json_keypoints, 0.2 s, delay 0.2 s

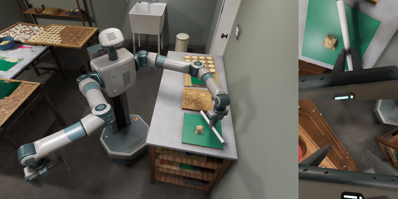R 496 -636 1049, 0 0 -100, 0 100 0, 128. L 760 329 951, 0 1 -100, 32 95 1, 19. Base. Camera 1063 -441 1971, -55 41 -72, 61 79 -1
{"right": {"points": [496.2, -636.5, 1169.2, 495.7, -710.5, 1049.2, 495.7, -562.5, 1049.2]}, "left": {"points": [759.1, 328.4, 1071.3, 765.8, 347.6, 951.4, 753.3, 311.1, 951.1]}, "base": [0.0, 0.0, 0.000]}

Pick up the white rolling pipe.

{"right": {"points": [495.9, -636.4, 1169.2, 495.6, -710.5, 1049.2, 495.6, -562.5, 1049.1]}, "left": {"points": [734.1, 300.4, 1071.3, 732.7, 311.3, 951.4, 735.2, 290.9, 951.2]}, "base": [-0.3, 0.1, 0.000]}
